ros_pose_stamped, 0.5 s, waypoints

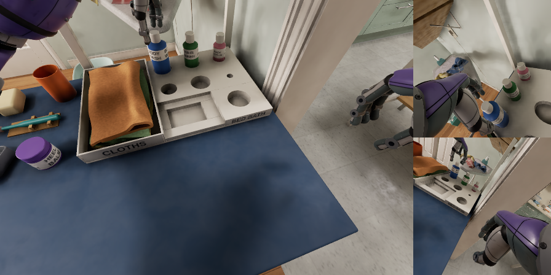R 405 -228 122, 0 0 -100, 94 35 0, 34, tips 15 22 124, 21 71 126, 4 71 125, -12 72 122. L 633 203 141, 2 0 -100, -100 -2 -2, 62, tips 15 -8 124, 24 -85 125, 6 -85 126, -10 -40 66. Base. Head 8 56. Camera 198 10 355, 55 8 -83, 14 -99 0
right_pose: {position: {x: 0.4050, y: -0.2283, z: 0.1221}, orientation: {x: -0.570, y: -0.822, z: -0.001, w: 0.000}}
right_gripper: {position: 0.0338}
right_thumb: {thumb_x: 0.0149, thumb_y: 0.0223, thumb_z: 0.1244}
right_index: {index_x: 0.0209, index_y: 0.0709, index_z: 0.1256}
right_middle: {middle_x: 0.0039, middle_y: 0.0714, middle_z: 0.1255}
right_ring: {ring_x: -0.0122, ring_y: 0.0717, ring_z: 0.1217}
left_pose: {position: {x: 0.6325, y: 0.2030, z: 0.1411}, orientation: {x: -0.714, y: 0.700, z: -0.007, w: 0.007}}
left_gripper: {position: 0.0622}
left_thumb: {thumb_x: 0.0150, thumb_y: -0.0081, thumb_z: 0.1244}
left_index: {index_x: 0.0240, index_y: -0.0852, index_z: 0.1253}
left_middle: {middle_x: 0.0062, middle_y: -0.0854, middle_z: 0.1255}
left_ring: {ring_x: -0.0099, ring_y: -0.0404, ring_z: 0.0658}
base: {forward: 0.0000, left: 0.0000, turn_left: 0.000}
head: {pan: 0.138, tilt: 0.978}

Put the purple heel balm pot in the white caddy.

right_thumb: {thumb_x: 0.0148, thumb_y: 0.0216, thumb_z: 0.1245}
right_index: {index_x: 0.0209, index_y: 0.0708, index_z: 0.1257}
right_middle: {middle_x: 0.0039, middle_y: 0.0716, middle_z: 0.1256}
right_ring: {ring_x: -0.0124, ring_y: 0.0712, ring_z: 0.1219}
left_pose: {position: {x: 0.6204, y: 0.2056, z: 0.1739}, orientation: {x: -0.709, y: 0.705, z: -0.002, w: 0.000}}
left_gripper: {position: 0.0624}
left_thumb: {thumb_x: 0.0150, thumb_y: -0.0084, thumb_z: 0.1244}
left_index: {index_x: 0.0239, index_y: -0.0854, index_z: 0.1253}
left_middle: {middle_x: 0.0062, middle_y: -0.0856, middle_z: 0.1256}
left_ring: {ring_x: -0.0099, ring_y: -0.0404, ring_z: 0.0659}
head: {pan: 0.138, tilt: 0.975}
